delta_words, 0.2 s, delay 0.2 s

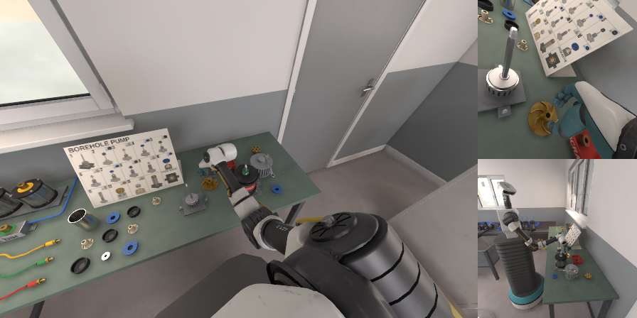R -154 647 510, -1 100 0, -91 0 41, 36, tips 15 22 124, 24 72 125, 6 72 125, -10 40 66, -22 39 59. Base. Head -35 45. Camera 716, 0 71 70, 100 0 0

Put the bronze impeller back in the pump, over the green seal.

R left 2 down 30 away 2 tipaway 0t500500501i499500500m500499500r500500500l501500499 B500500500
